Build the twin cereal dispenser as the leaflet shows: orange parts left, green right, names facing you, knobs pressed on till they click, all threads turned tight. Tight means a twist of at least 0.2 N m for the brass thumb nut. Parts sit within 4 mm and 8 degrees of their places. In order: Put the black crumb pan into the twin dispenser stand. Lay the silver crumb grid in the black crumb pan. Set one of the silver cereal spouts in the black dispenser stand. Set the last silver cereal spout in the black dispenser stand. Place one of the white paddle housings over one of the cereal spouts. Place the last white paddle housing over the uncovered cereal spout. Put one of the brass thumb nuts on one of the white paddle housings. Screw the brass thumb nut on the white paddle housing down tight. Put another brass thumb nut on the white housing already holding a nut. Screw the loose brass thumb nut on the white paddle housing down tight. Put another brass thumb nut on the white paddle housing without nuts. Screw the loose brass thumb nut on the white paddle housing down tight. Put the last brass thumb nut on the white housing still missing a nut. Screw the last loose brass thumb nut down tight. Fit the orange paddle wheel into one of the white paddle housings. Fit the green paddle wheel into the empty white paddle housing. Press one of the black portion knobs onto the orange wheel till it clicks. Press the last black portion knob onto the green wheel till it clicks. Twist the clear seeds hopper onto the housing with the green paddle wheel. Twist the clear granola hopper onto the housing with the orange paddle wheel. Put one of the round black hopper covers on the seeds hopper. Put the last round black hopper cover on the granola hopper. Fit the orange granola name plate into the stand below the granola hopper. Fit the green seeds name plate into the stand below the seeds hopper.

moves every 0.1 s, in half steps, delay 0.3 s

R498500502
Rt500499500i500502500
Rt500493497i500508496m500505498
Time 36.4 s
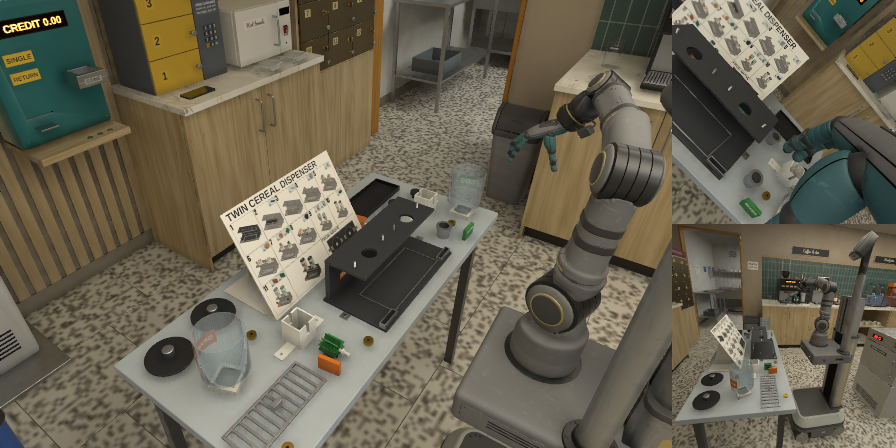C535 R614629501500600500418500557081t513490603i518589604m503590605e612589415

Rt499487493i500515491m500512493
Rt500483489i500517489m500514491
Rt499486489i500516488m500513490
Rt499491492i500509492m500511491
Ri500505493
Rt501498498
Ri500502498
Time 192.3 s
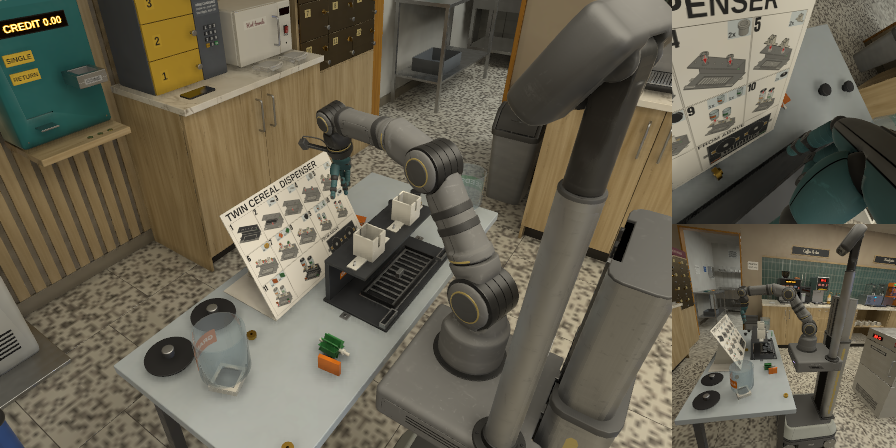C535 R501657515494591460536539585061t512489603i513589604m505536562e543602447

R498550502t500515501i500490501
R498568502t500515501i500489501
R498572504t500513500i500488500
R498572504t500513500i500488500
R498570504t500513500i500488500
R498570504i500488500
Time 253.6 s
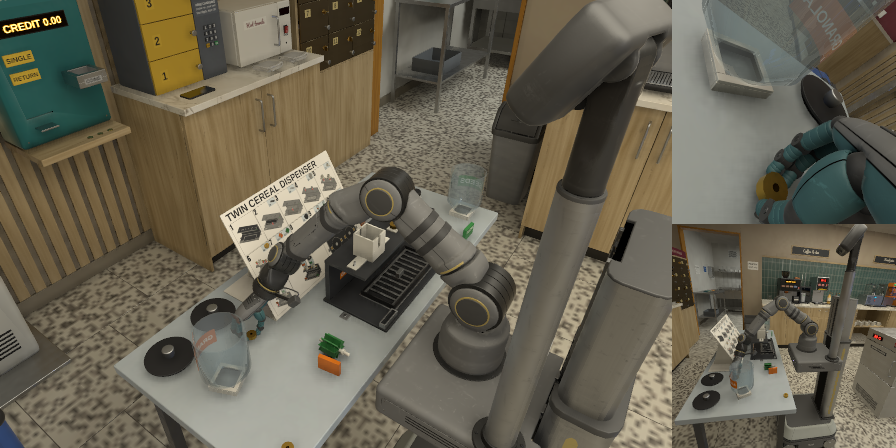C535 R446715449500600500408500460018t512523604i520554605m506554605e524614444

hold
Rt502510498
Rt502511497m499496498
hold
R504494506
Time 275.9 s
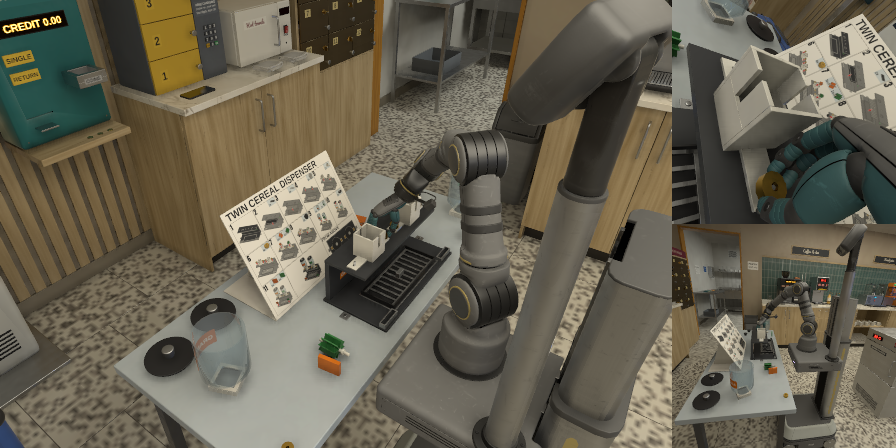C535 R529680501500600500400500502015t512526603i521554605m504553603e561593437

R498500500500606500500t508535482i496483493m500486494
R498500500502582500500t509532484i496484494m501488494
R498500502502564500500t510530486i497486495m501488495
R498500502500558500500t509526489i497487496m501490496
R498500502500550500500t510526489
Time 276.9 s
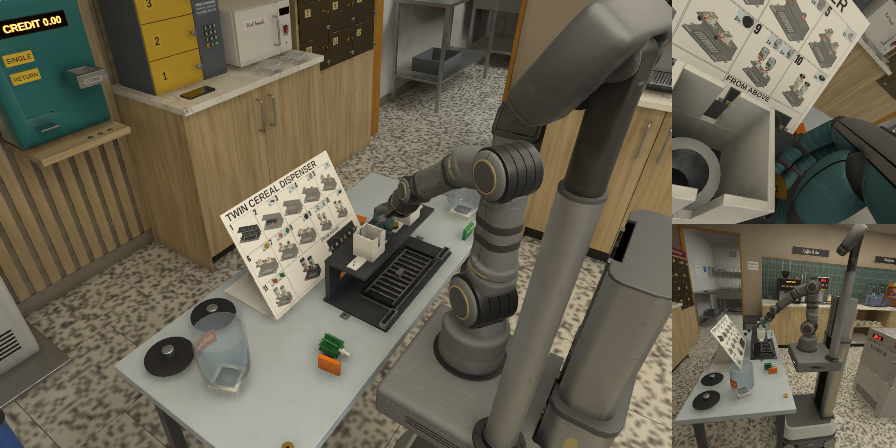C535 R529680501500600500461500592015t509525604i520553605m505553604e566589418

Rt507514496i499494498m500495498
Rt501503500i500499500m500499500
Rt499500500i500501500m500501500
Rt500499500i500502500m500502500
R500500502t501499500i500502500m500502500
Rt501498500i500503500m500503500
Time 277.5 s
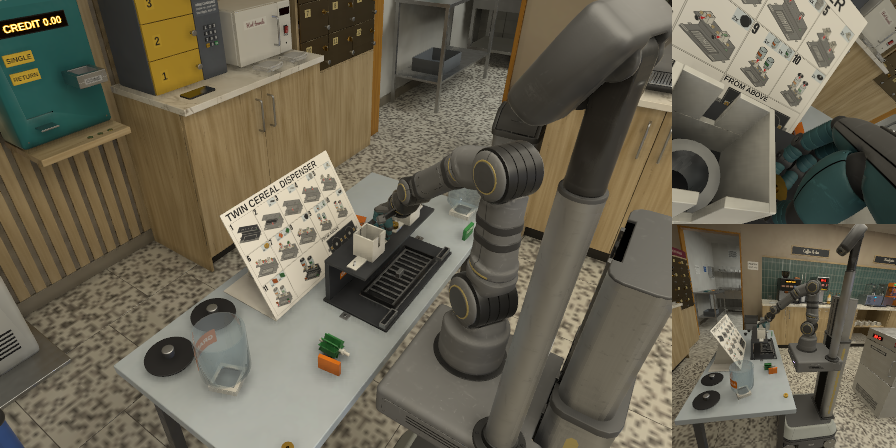C535 R529680501500600500461499592018t508524604i520553605m505554604e566589418

Rt502492500i500507500m500507500
Rt504491500m500506501
Rt504495500
hold
R498500500498492500500t501501500
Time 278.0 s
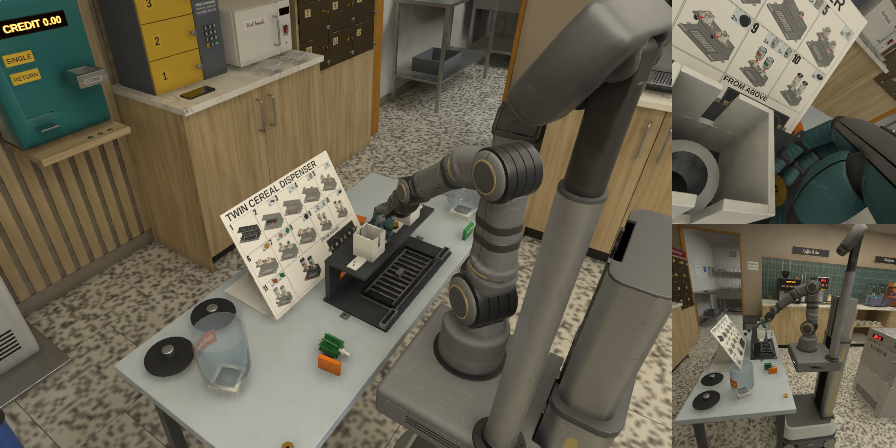C535 R529680501500600500461500592031t510517604i520560605m505561605e566589418

R500500500498474500500
R500500502498456500500
R500500502500446500500
R498500502502442500500
R498500502502424500500
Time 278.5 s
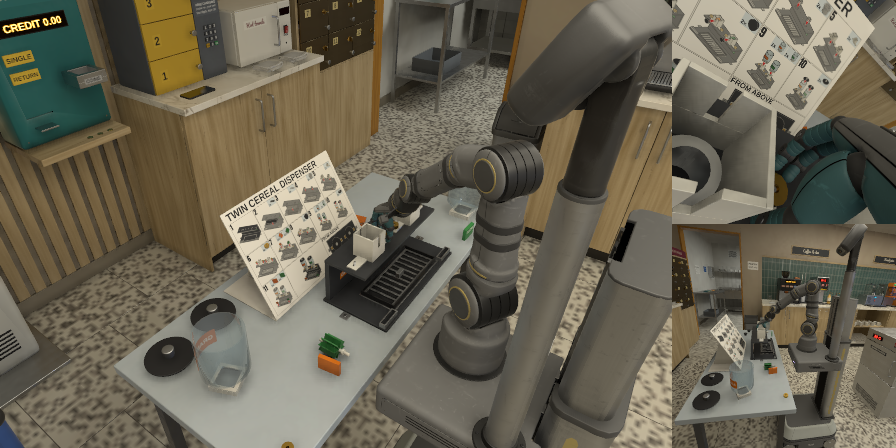C535 R529680501500600499450501586034t512516604i520562605m505562605e567589419

R498498502500398502500
R498498504500378502500
R498498502500370502500e468524593
R500500502500400502500
R502502500500444500500
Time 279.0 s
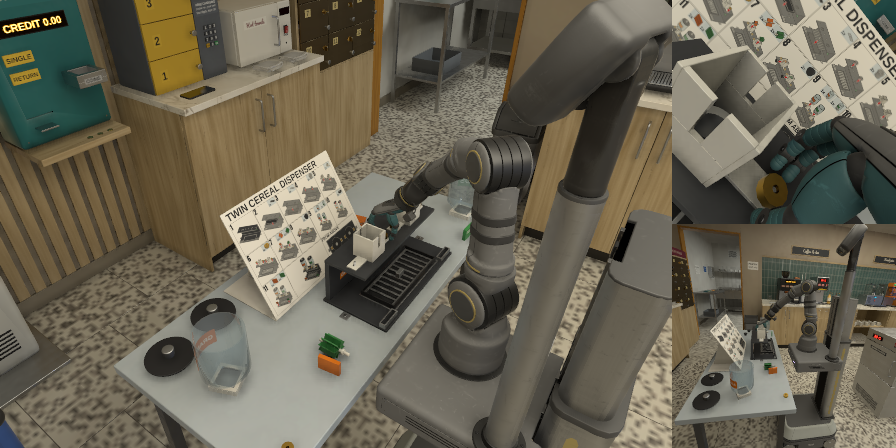C535 R528680501500600500407500537034t512516604i520562605m505562605e563590429

hold
Rm501499500
Rt500506500i500494500m501493500
Rt500511500i500490500m500490500
Rt501507499i499497500m500497499
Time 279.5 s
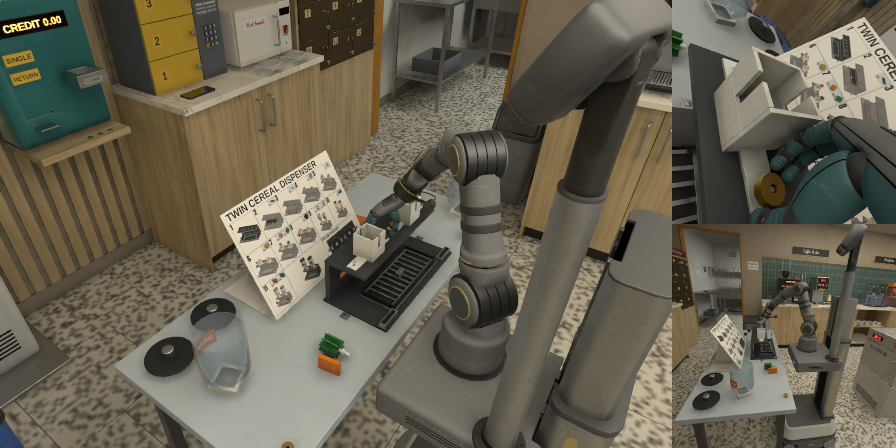C535 R529680501500600501400500493034t512516604i520562605m505562605e561593439

Rt500499500i499500500m500499500
Rt501505499i499497499m500496499
Rt502520494i499488497m499488496
Rt504533485i498482494m499483492
R500498500498502500500t503528488i498486495m499487494
R500498500498534500500t503526489i498486495
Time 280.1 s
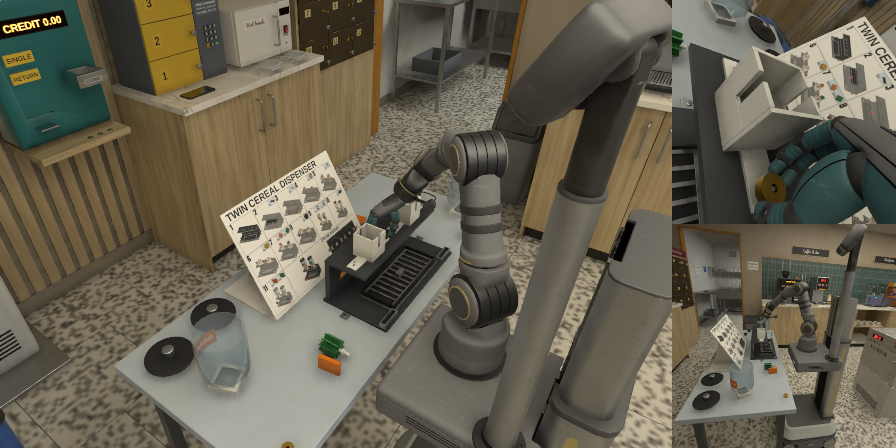C535 R529680501500600500400500493019t513523604i520555605m505554605e561593439

R498498500500578500500
R498498500502614500500t503527489i498485495
R498500500500626500500t506530486i497484494m500487494
R500500500500612500500t509531485m500486493
R500500500500588500500t512530486m500485493
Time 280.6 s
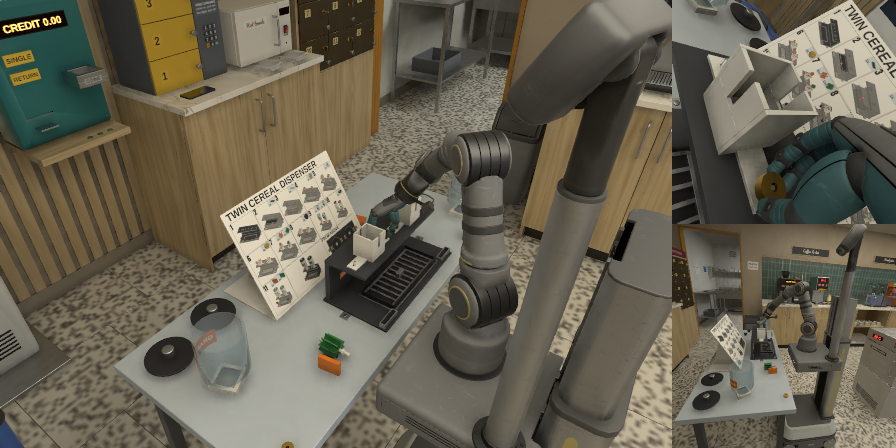C535 R529680501500600500402500522015t510525604i520553605m504551604e563591431

R502498500502570498500t515527488i498488495m500486493
R500498500500560498500t516523491i497488496m499488495
R500498500502554500500t517519493i497489496m499490496
R498498500502536500500t518517495i497490497
Rt517514496i498491497m500495498
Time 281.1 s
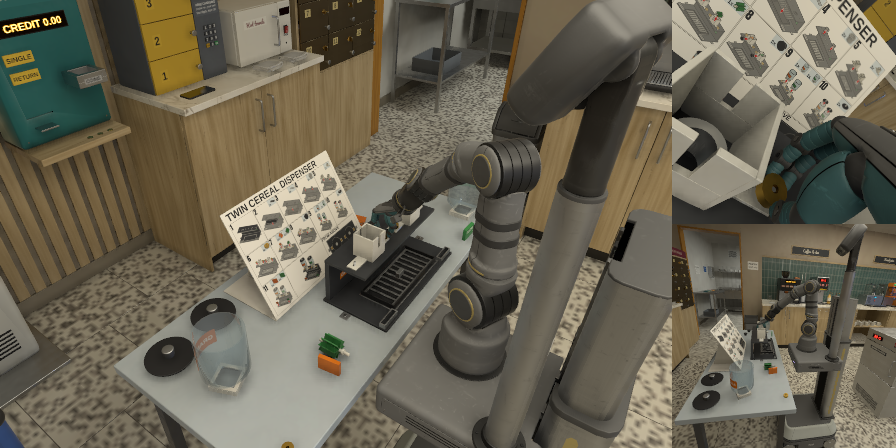C535 R529680501500600499444501583011t503528602i521552605m506552604e567589419

Rt516511496i498492497m500496498
Rt509508498i499495499m500497499
Rt509506499i499496499m500498499
Rt509506499m500498499
Rt509501500i499500499m500502500
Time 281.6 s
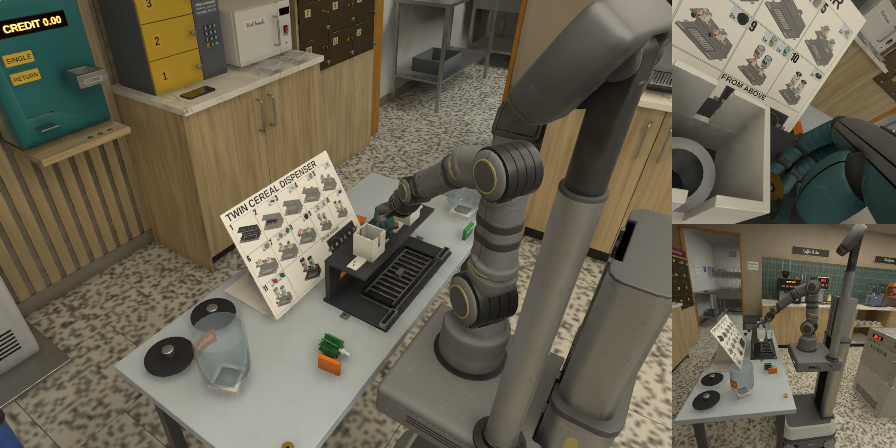C535 R529680501500600501461499592011t504528602i520553605m505550604e566589418

Rt509494502i500506500m500508501
Rt508489502i500509500m500512501
Rt509490502i500508501
Rt504493500i500505500
Rt502497500
Rt500499500
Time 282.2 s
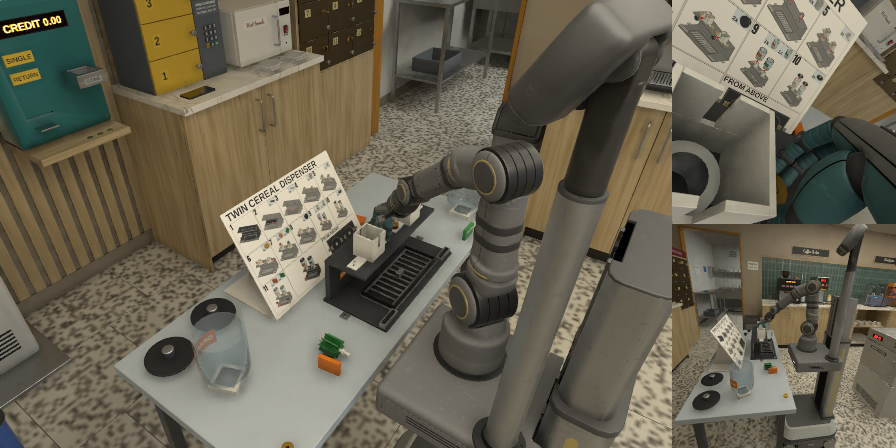C535 R528680501500600501461500592030t512518604i520561605m505561605e566589418

R500500502498496500500t499501500
R500500500498478500500
R500500500498460500500
R500500502500448500500
R498500502500444500500
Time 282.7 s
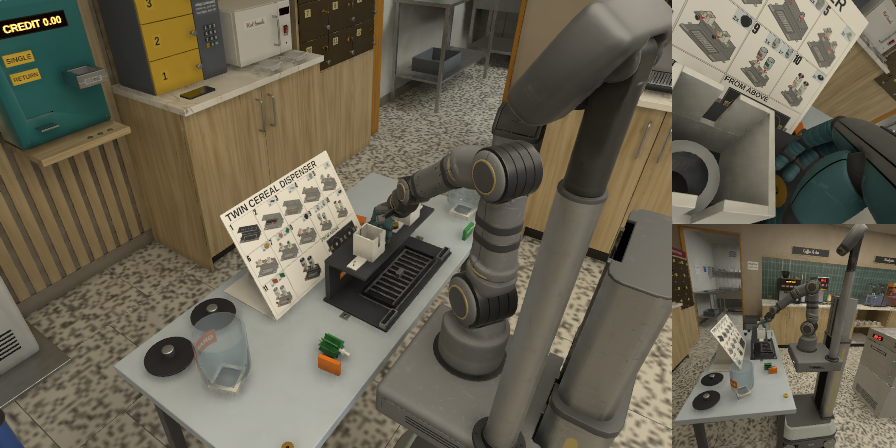C535 R529680501500600499458501591035t513516604i520563605m505563605e566589418

R498500502500432500500
R498498502500406502500
R498498502502384502500
R500498504502370502500
R500500502500388502500
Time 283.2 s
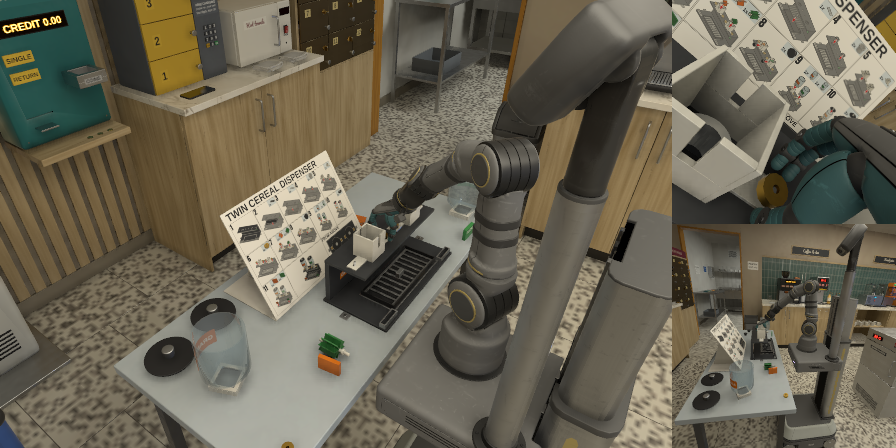C535 R529680501501600499419501559034t512516604i520563605m505563605e565589425

R502502500498432500500
R500502500498472500500
hold
R500500500t500505500i500496500m500495500
Rt500511500i500490500m500489500
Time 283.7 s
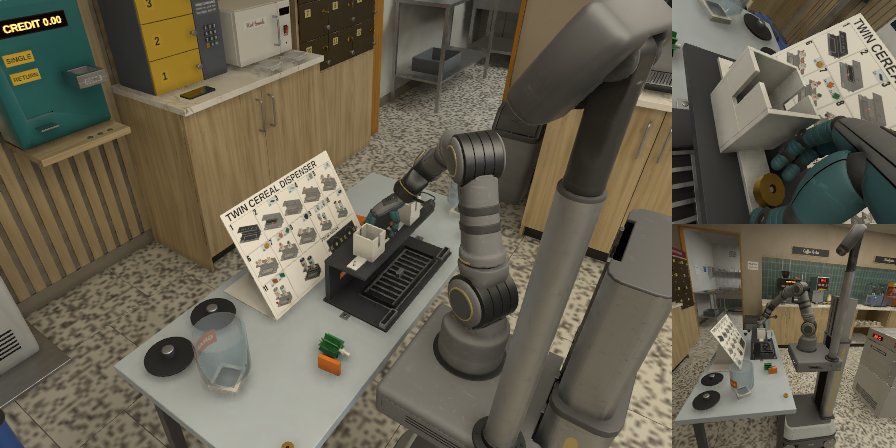C535 R529680501500600500400500493034t512516604i520563605m505563605e559593439

Rt500504499i500499500m500498499
Rt501516496i499493498m500493497
Rt503527489i498488496m500489495
Rt505535483i498482494m499484493
Rt505535482m499484493
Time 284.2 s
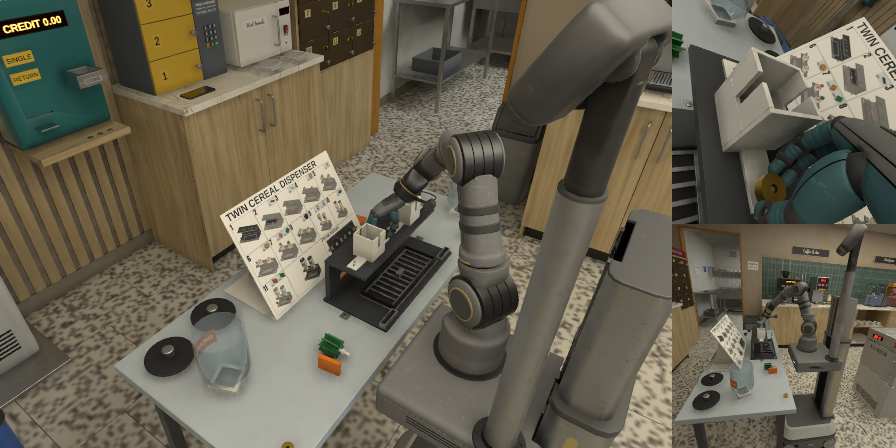C535 R529680501500600500400500493021t513523604i520557605m505556604e559593439

Rt504536481i498483494m499483492
R496500500500520500500
R496500502500564500500
R496500502500604500500
R498500502500626498500
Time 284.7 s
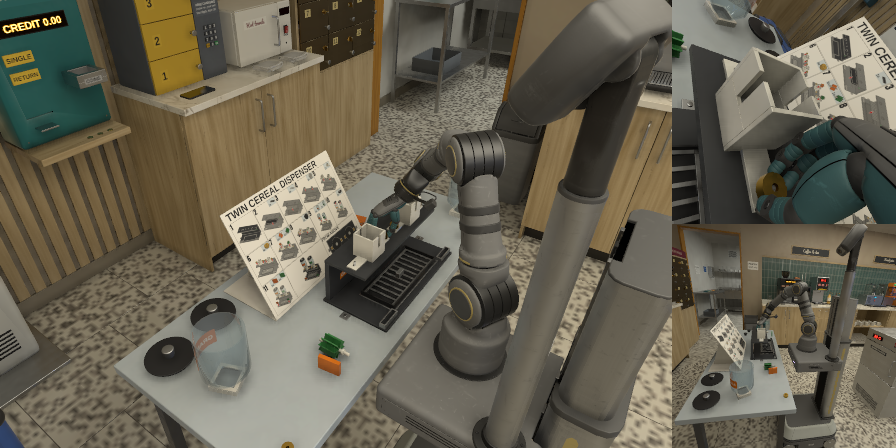C535 R529680501500600500400500496016t513525604i520554604m503553604e560593438

R498500502500612500500t509534482i497485494m501486493
R498498502502570500500t511532484m501487494
Rt514529486i497487495m501488494
Rt515527488i497487495m501489495
R496498500t515525489m501490496
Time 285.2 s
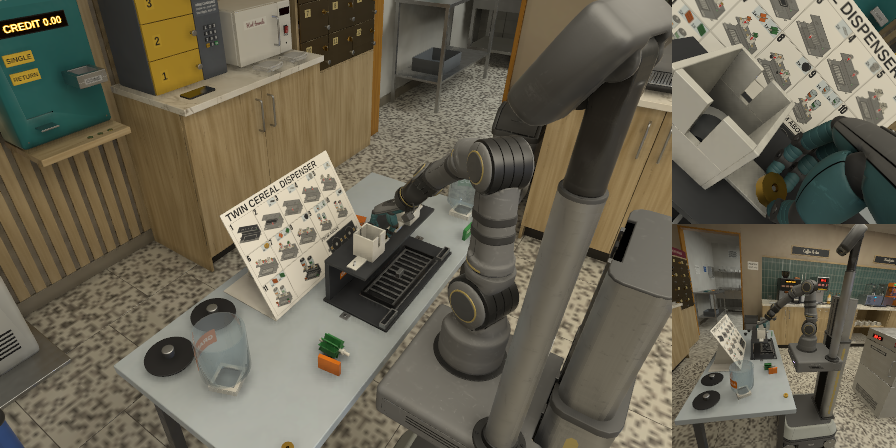C535 R529680501500600499425500566011t504529602i521553604m503551603e566589423

Rt515524490i497487496m501491496
R496498500t509514496i498493498m500495498
Rt500502500i500499500m499500500
Rt499500500i500500499m499501500
Rt500499500i500501500m500502500
Ri500502500m500502500
Rt501499499i500503500m500503500
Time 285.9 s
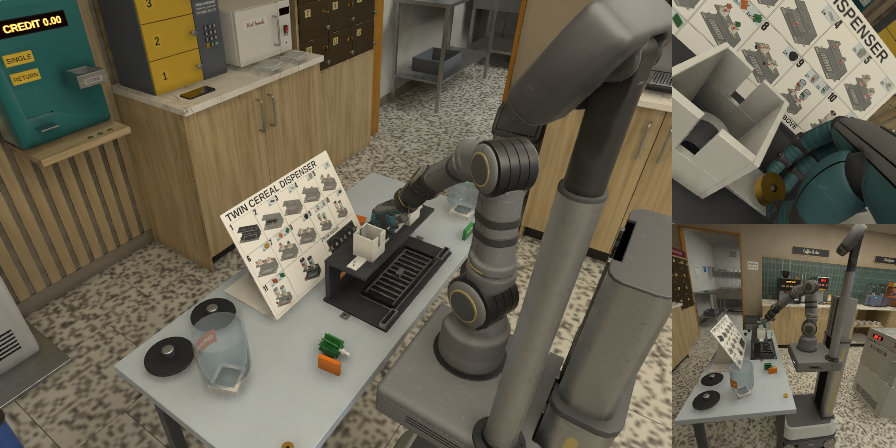C535 R529680501500600500427500568015t504526603i520554605m503552604e566589423

Rt504490500i500509500m500510500
Rt508488501m501510501
Rt509489502i500505501m501506501
Rt505496501m501502501
R500490500
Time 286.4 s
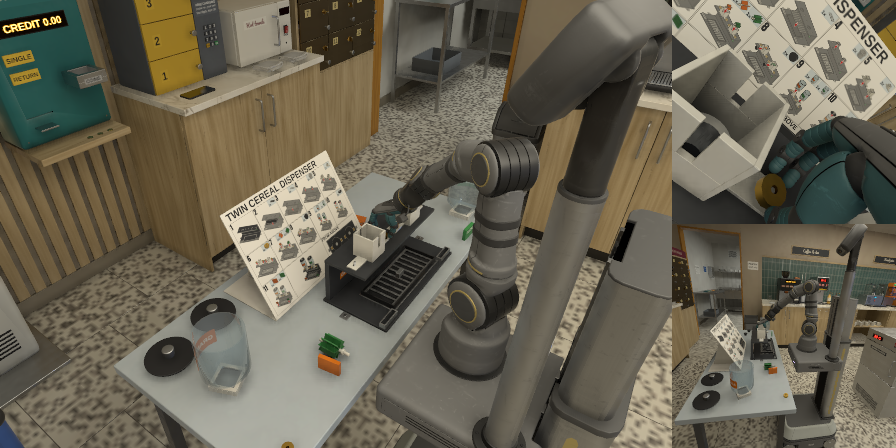C535 R529680501500600500427500568031t507518603i520562605m504561604e567589422

R500468500t501502500
R500448502m501500500
R500438502
R500436502
R500436500
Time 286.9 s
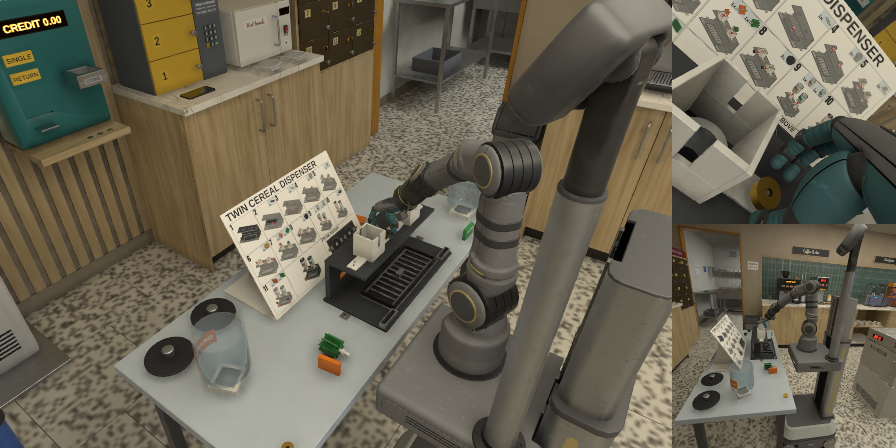C535 R529675501500600500427500568036t512515604i520563606m505563605e568589420

R500446502
R500468502
hold
hold
hold
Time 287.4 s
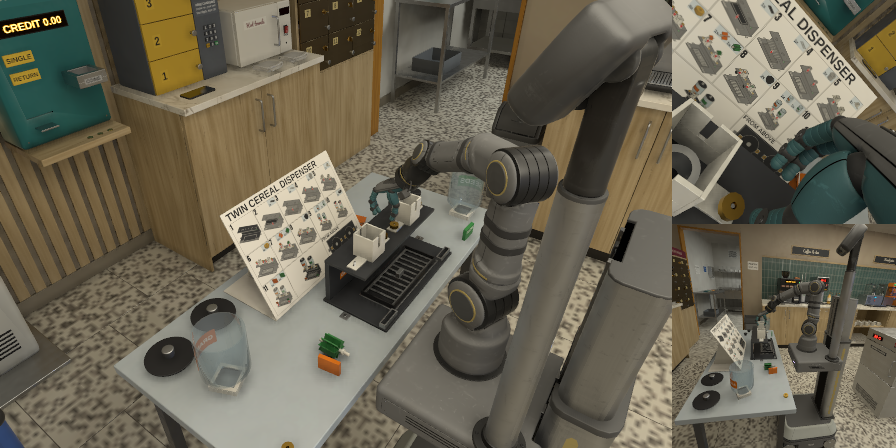C535 R529662501500600500427500568036t513515604i520563606m506563605e571589415

R496456498t500498500i500502500m500502500
R489420493498500498500
R462426475492500495500m500502500
R434472454485500489500
R410514439479500488500
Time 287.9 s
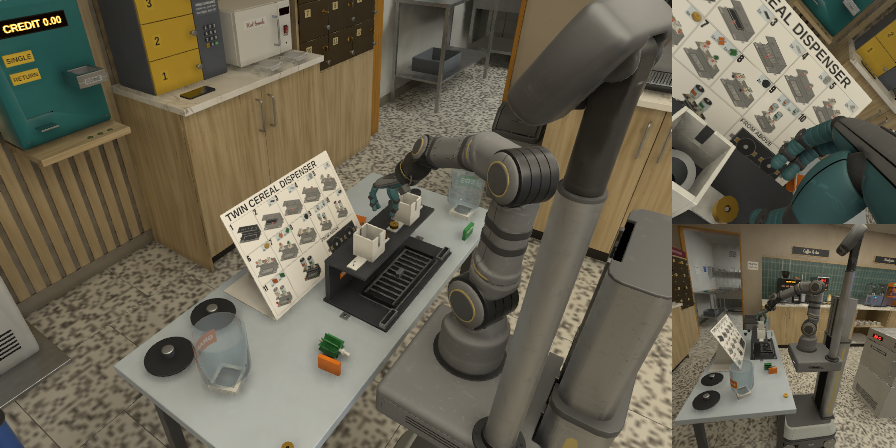C535 R528656501500600500427500568038t513514604i520565606m506565605e572589413

R406536434479500486500
R408546430481500486500
R411548425485500485500
R417546419489500487500
R420544415493502487500
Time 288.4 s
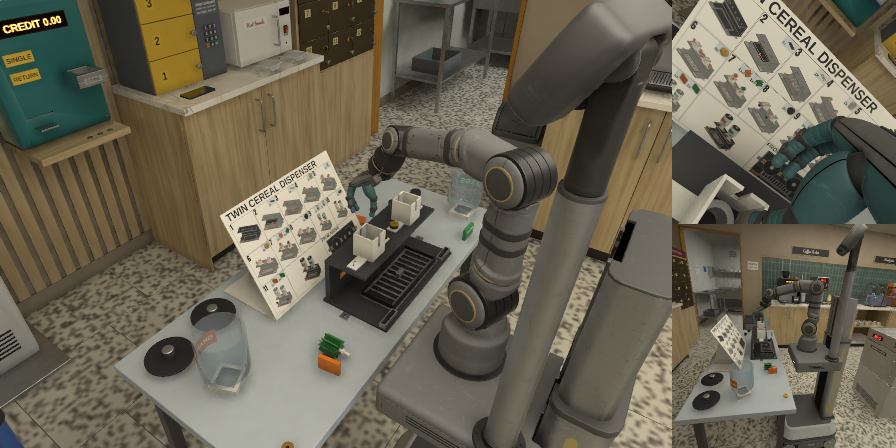C535 R510657487510599486428517567039t513513604i520565606m506565605e569589414

R424544410497502486500
R428542408499502486500
R433540403501500490500
R439540399503500492500
R443538395505500494500
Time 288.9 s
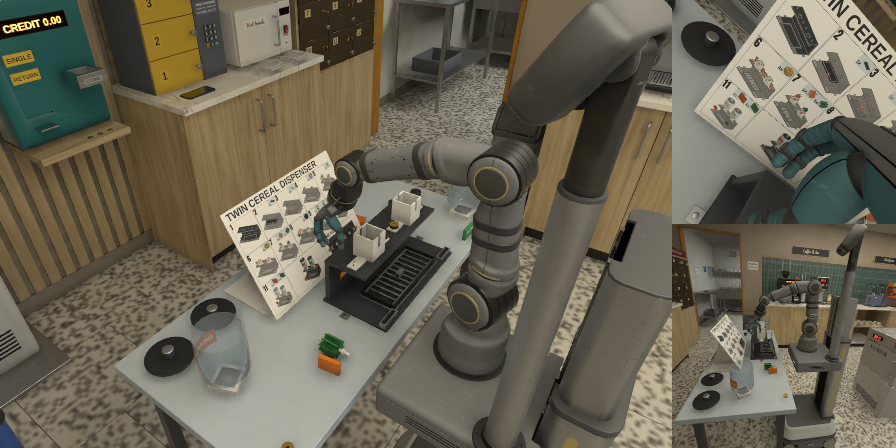C535 R493667467521596481431528567039t513513604i520565606m506565605e563589418

R447538392508500495500
R452536390510498499500
R456534387510498501500
R464532385510496505500
R470530384511496509500
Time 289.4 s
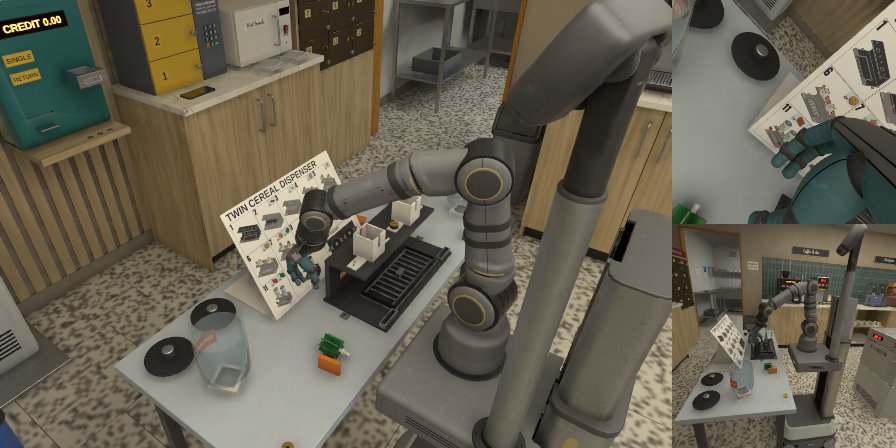C535 R480676443526595486432529568040t513513604i520565606m506566605e557590420

R478530381511494511500
R480528379509494513500
R486526379507492515500
R496524380506492518500
R506522379502490520500
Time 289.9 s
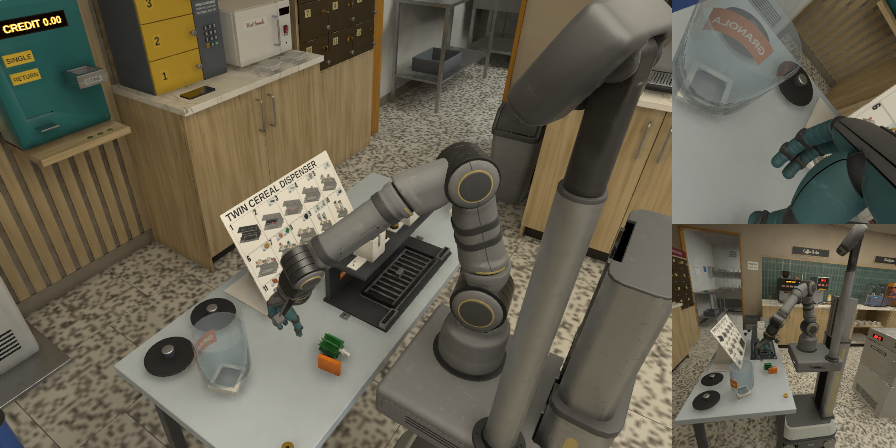C535 R473683417521598496428518567040t513513604i520565606m506566605e549592419

R510524379500490520500
R510528381500488520500
R510538389500490520500
R507566421499492514500
R506588455499496508500
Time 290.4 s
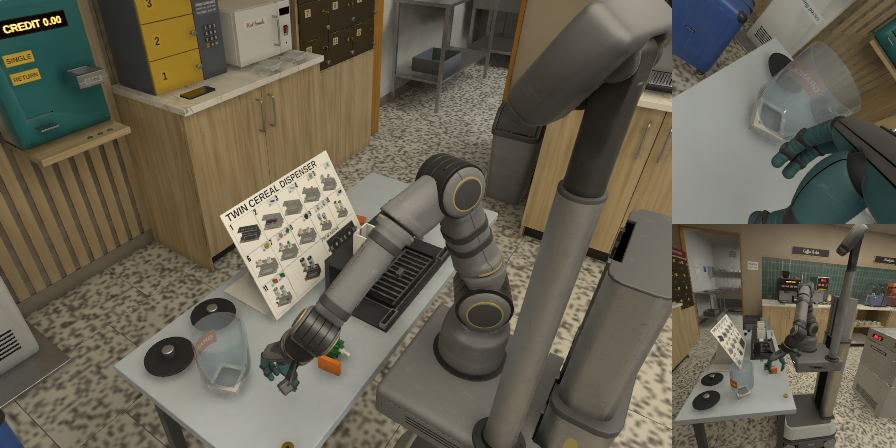C535 R473689389507600500422505562040t513513604i520565606m506566605e542594414

R503574486
hold
hold
hold
hold
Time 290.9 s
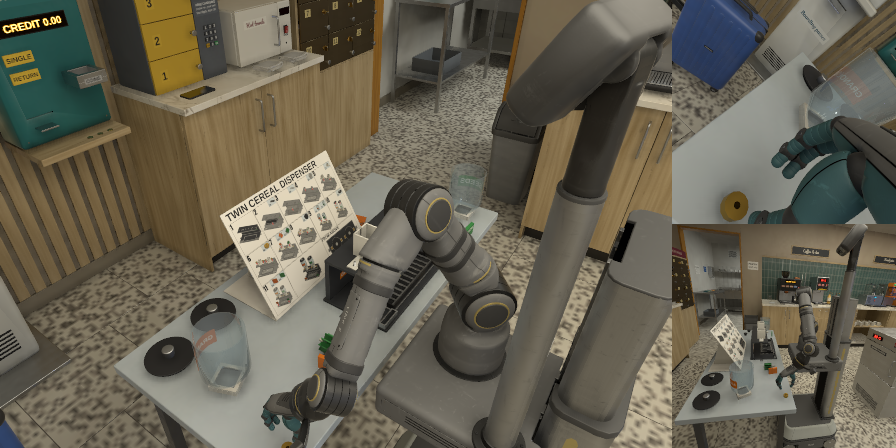C535 R473703377500600500419500559040t513513604i520565606m506566605e531601408

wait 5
R502520500
R502540498
R502550498
R502544500
R502538502
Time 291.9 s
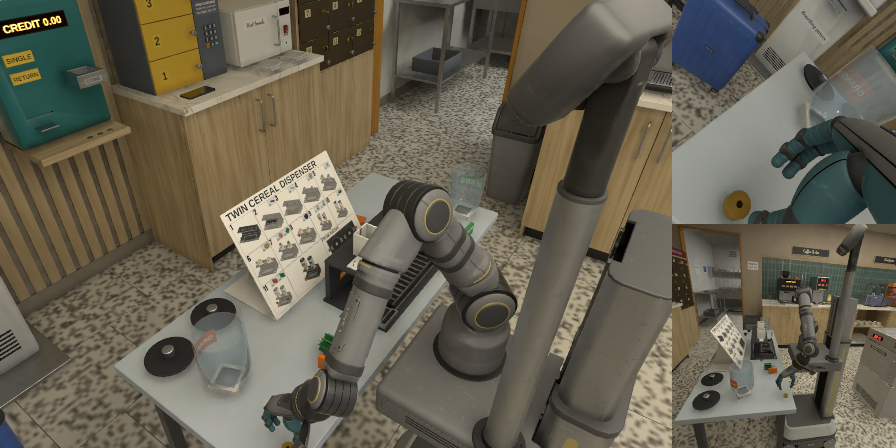C535 R474705377500600500419500559040t513513604i520565606m506566605e529602407

R500534502
R500524502
hold
hold
Rt500503500i500497500m500497500
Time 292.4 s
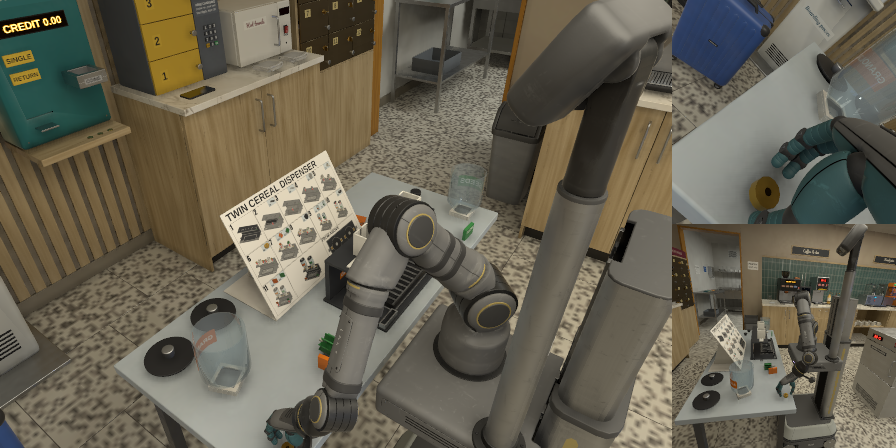C535 R474715377500600500419500559040t513513604i520565606m506566605e524607405

Rt500508500i500491500m500491500
Rt500512500i500487500m500488500
Rt500511500i500487500m500488500
Rt500510500i499493499m500494499
Rt500499500i499497499m500499499
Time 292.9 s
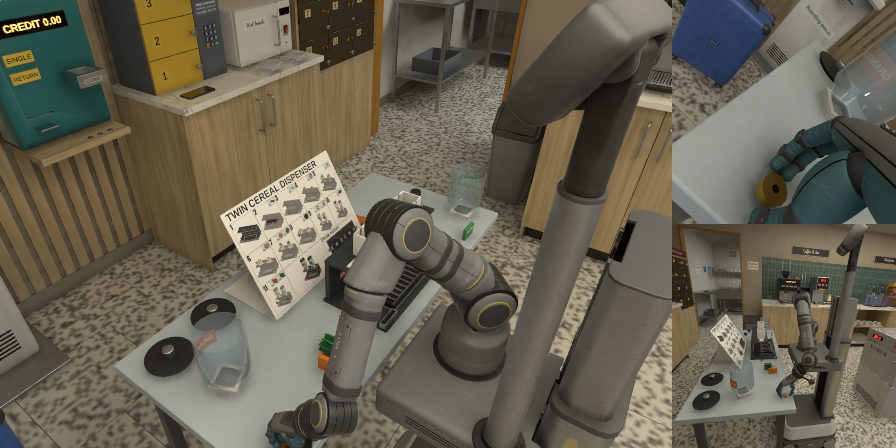C535 R474716377500600500419500559025t513520604i521558606m506558606e523607405

Rt501505498i499496498m500498498
Rt502511496i499494498m499495498
R500496502t502515496i499493498m499495498
R500486502t502513496
R500470502t501513497i498492498m500495499
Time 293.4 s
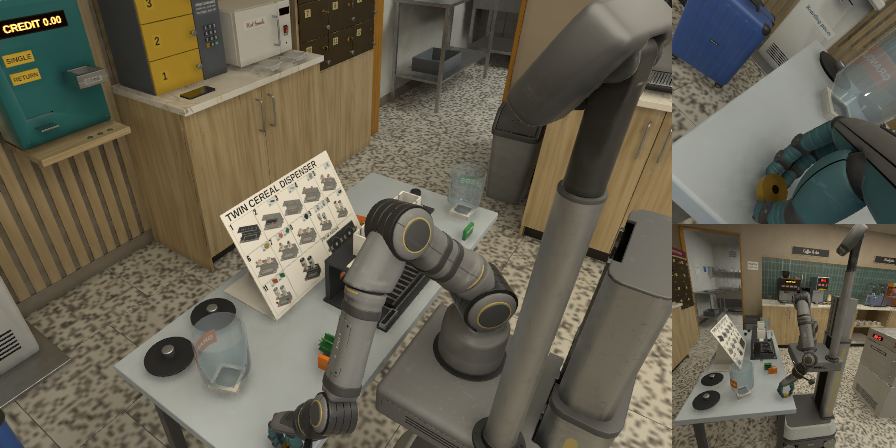C535 R474716377500600500419500559018t512522604i520553605m505553605e523607405

R500452502
R500440502m500494498
R500454500
R500476502
hold
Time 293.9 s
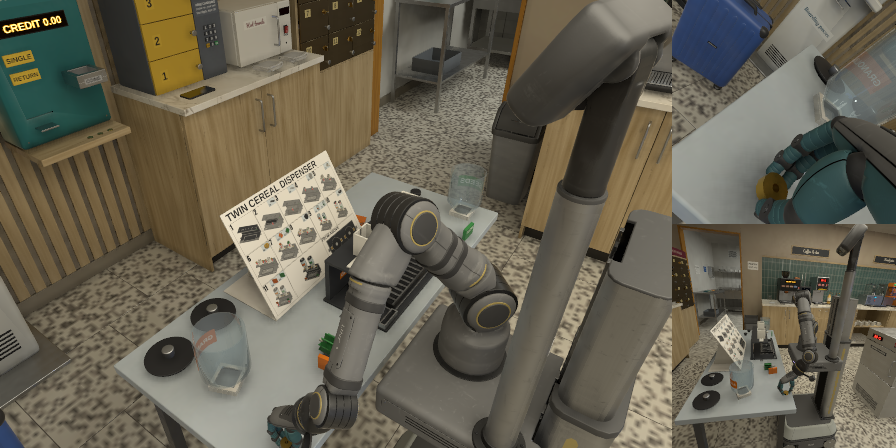C535 R474708377500600500419500559017t512523604i520553606m505553605e528603407

hold
hold
R500476502
R500454502
R502456502
hold
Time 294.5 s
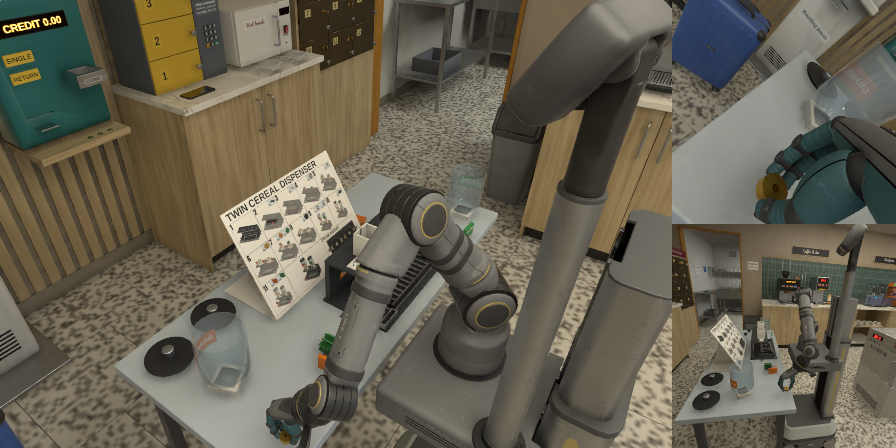C535 R474705377500600500419500559017t512523604i520553606m505553605e530601407

hold
hold
R500498502 B500498500
B499491500
B498482500
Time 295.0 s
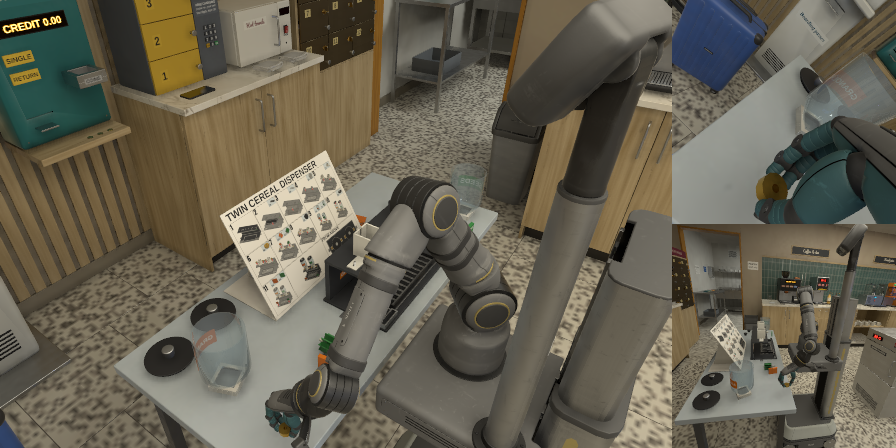C535 R474699377500600500419500559017t512523604i520553606m505553605e533599408

B498471500
B497462500
B496453500
B495446499
B495439499
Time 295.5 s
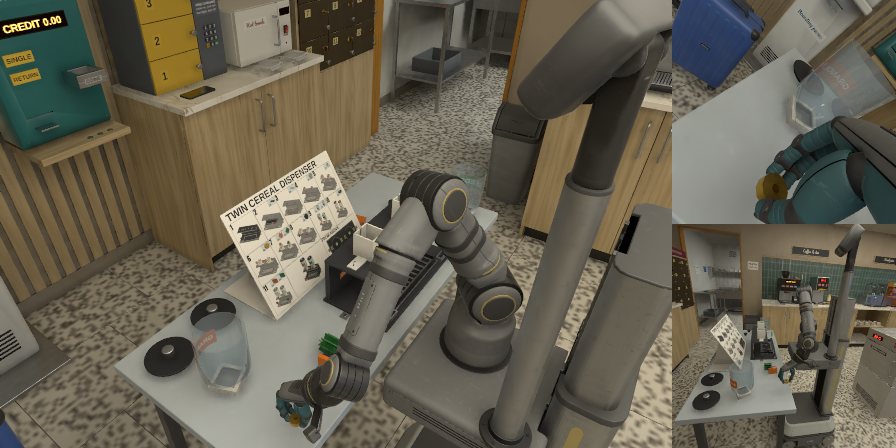C535 R481699385500600500419500559017t512523604i520553606m505553605e541599417

B494434500
B494430500
Rt500513496m500496498 B494428500
B494427499
B494428499
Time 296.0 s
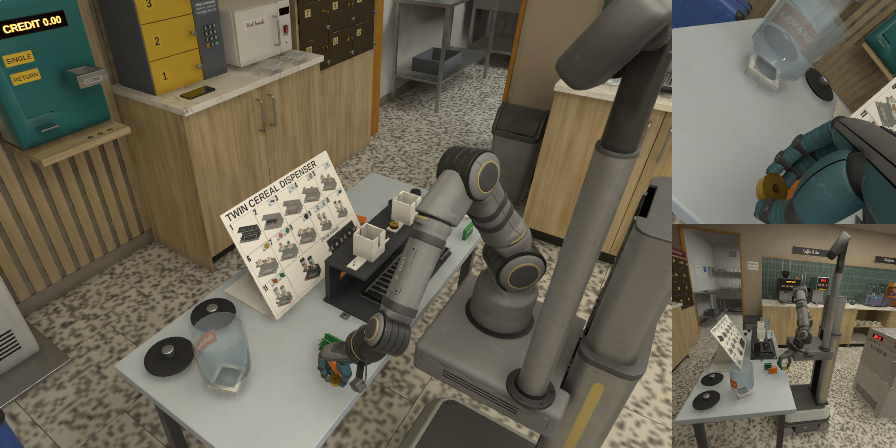C535 R502699409500600500419500559017t512523604i520553606m505553605e561599441

B494430500
B494433500
B495438500
B495445499
R498500500 B496452500
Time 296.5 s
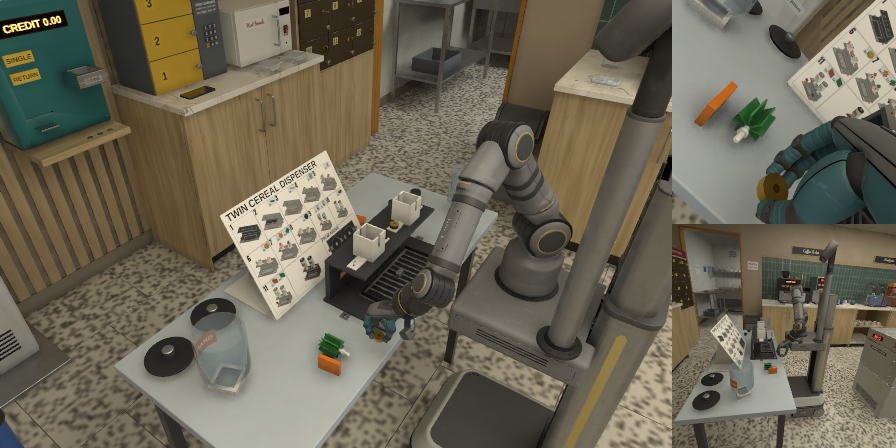C535 R526699437500600500420500559017t511524604i520553606m505553605e585599468

B497460500
B498470500
B498480500
B499490500
hold
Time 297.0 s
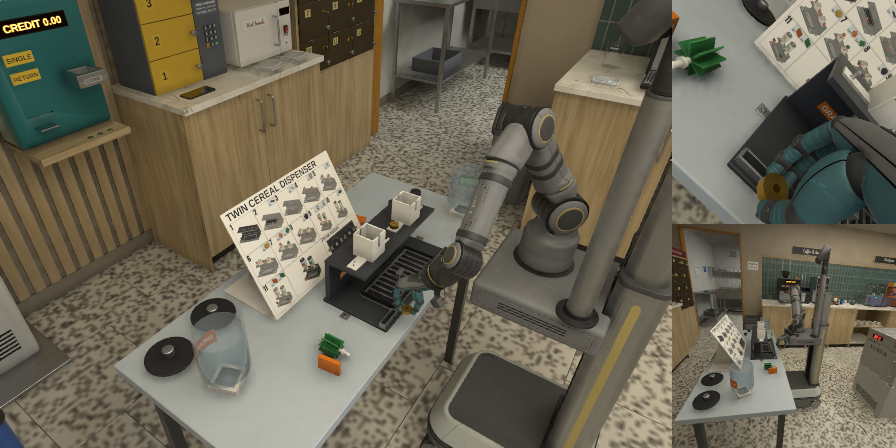C535 R541699455500600500420500559017t511524604i520553606m505553605e600599486

hold
hold
hold
R500454504
R500410504
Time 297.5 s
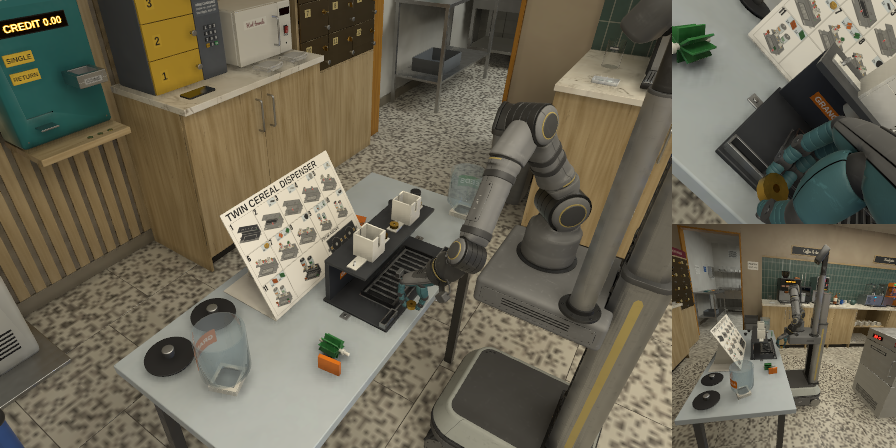C535 R543699456500600500420500559017t511524604i520553606m505553605e602599488

R500376504t503513496
R501374506500498498500
R497374506500494496500
R493382509497488490500
R481416510492474477500
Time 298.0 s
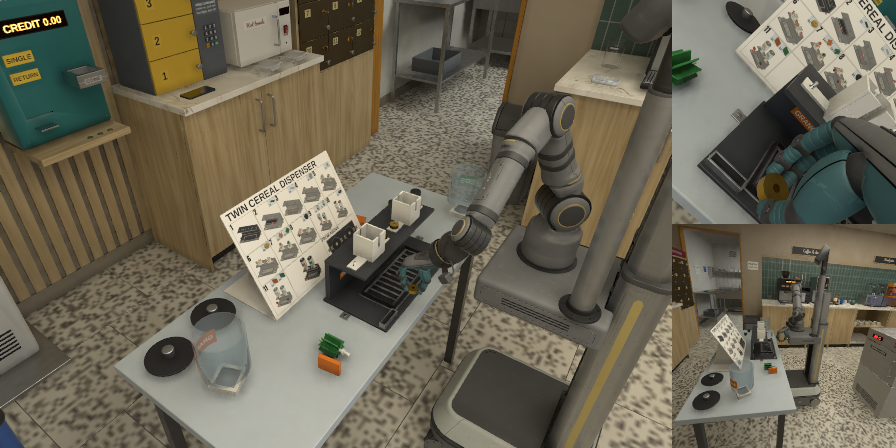C535 R543681457500600500419500559017t512524604i520553606m505553605e614593490

R465454513487456467500
R447476519483442467500
R434476526480434478500
R423466533481432494500
R413458542485430509500
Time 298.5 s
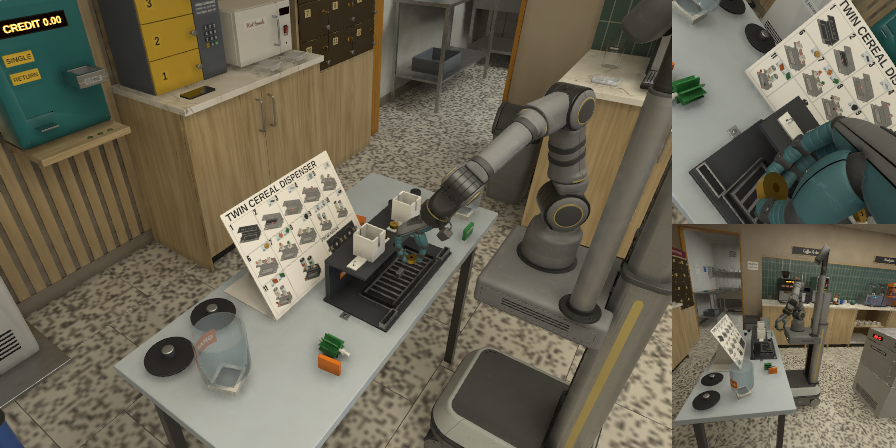C535 R538664459518598495409519538017t512524604i520554606m505553605e619591493

R408450550490436523500
R408450556497442530500
R418474553501452534500
R434508548503462532500
R459548532502476522500
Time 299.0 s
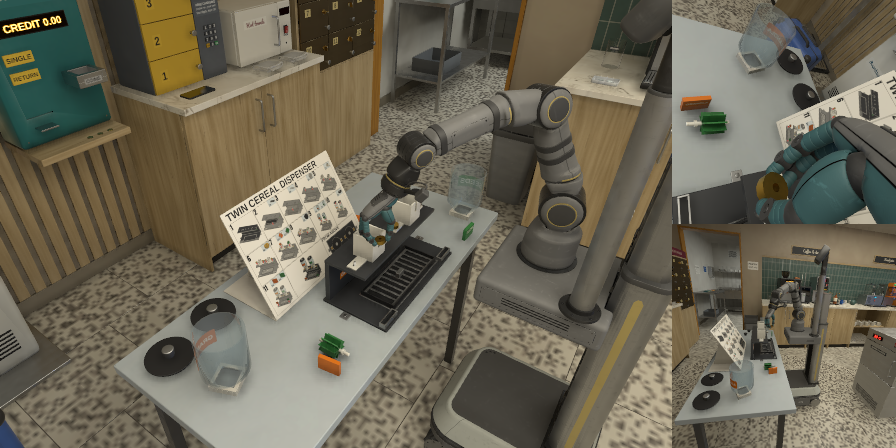C535 R518654468515599495402514487017t512524604i520554606m505553605e611594501

R481574516
R498580504
R502574502t501512497i499491497m500495499
R502564502
R502560502
